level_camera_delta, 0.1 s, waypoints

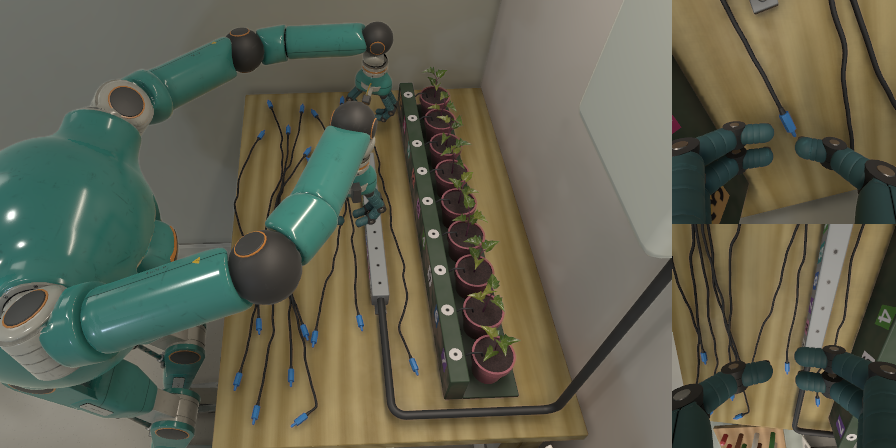R 20 834 662, -2 100 -5, 98 3 21, 18, tips 0 -18 129, 12 17 131, -12 17 131. L 83 965 1116, -2 100 6, -95 -3 32, 17, tips 0 18 129, 12 -16 130, -12 -16 130. Base. Camera 1009, 0 78 62, 100 1 0

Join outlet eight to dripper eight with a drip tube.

R500500500500500500499t500500500i500500500m500499500 L498505495499492500501t500500499i500499501m500499500 B500500500
